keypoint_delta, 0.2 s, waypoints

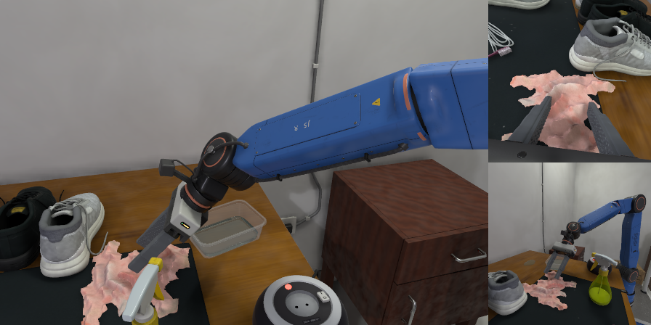R -201 502 582, -67 74 -4, -5 1 100, 64. Camera 562, 1 45 89, 100 -1 0

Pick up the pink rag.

R491516497499501499499501499
